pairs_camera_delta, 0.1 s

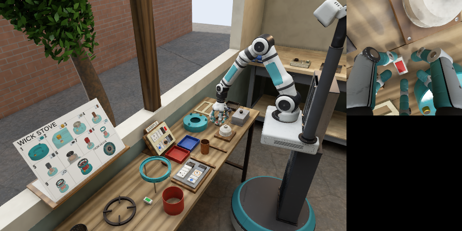R 326 37 1770, -5 90 43, -94 -18 28, 53, tips 0 -35 147, 33 -11 146, 20 28 146, -20 28 146, -33 -11 146. Base. Camera 1056, -5 -84 -54

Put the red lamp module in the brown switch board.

position x=+0 y=+13 z=+7 rotation rx=+0.0 ry=-0.7 rz=-0.3 grip=-1 thumb thumb_x=+0 thumb_y=+0 thumb_z=+0 index index_x=+0 index_y=+0 index_z=+0 middle middle_x=+0 middle_y=+0 middle_z=+0 ring ring_x=+0 ring_y=+0 ring_z=+0 little little_x=+0 little_y=+0 little_z=+0 | base forward=+0 left=+0 turn_left=+0.0
